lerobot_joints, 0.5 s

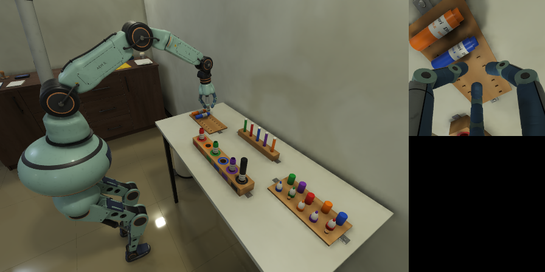R joints -3 47 67 -4 52 66, 631 28 84, 8 -4 -100, 49 -87 8, 29, tips 0 -23 147, 19 11 147, -20 11 147. Torso joints 252. Base. Camera 103 -866 609, 40 71 -58, 87 -50 -2
{"j1.pos": -3.4, "j2.pos": 47.3, "j3.pos": 66.9, "j4.pos": -3.8, "j5.pos": 52.1, "j6.pos": 65.9, "grip.pos": 20, "thumb_x.pos": 0.0, "thumb_y.pos": -22.7, "thumb_z.pos": 146.7, "index_x.pos": 19.4, "index_y.pos": 11.3, "index_z.pos": 146.7, "middle_x.pos": -19.6, "middle_y.pos": 11.2, "middle_z.pos": 146.9, "t1.pos": 251.7, "forward.pos": 0.0, "left.pos": 0.0, "turn_left.pos": 0.0}

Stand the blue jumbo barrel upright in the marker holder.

{"j1.pos": -4.7, "j2.pos": 55.7, "j3.pos": 53.8, "j4.pos": -0.6, "j5.pos": 61.6, "j6.pos": 64.9, "grip.pos": 21, "thumb_x.pos": 0.0, "thumb_y.pos": -22.7, "thumb_z.pos": 146.8, "index_x.pos": 19.3, "index_y.pos": 11.4, "index_z.pos": 146.4, "middle_x.pos": -20.2, "middle_y.pos": 11.4, "middle_z.pos": 146.5, "t1.pos": 251.7, "forward.pos": 0.1, "left.pos": -0.1, "turn_left.pos": 0.0}
